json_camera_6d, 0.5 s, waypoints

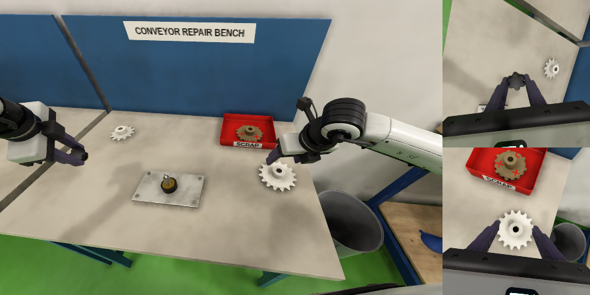R 203 41 528, -4 35 94, 100 -6 7, 84. L -424 21 473, -17 37 92, -28 -91 31, 40. Base. Head -9 45. Camera 496, 0 -71 -71
{"right": {"position": [0.203, 0.041, 0.528], "rotation": [-0.084, -0.936, 0.342, 0.996, -0.065, 0.067], "gripper": 0.084}, "left": {"position": [-0.424, 0.021, 0.473], "rotation": [-0.945, 0.208, -0.254, -0.283, -0.907, 0.313], "gripper": 0.040}, "base": [0.000, 0.000, 0.000], "head": [-0.149, 0.785]}

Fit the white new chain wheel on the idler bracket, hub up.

{"right": {"position": [0.205, 0.085, 0.573], "rotation": [-0.080, -0.933, 0.351, 0.996, -0.062, 0.064], "gripper": 0.084}, "left": {"position": [-0.424, 0.021, 0.473], "rotation": [-0.945, 0.207, -0.254, -0.283, -0.907, 0.313], "gripper": 0.030}, "base": [0.000, 0.000, 0.000], "head": [-0.148, 0.785]}
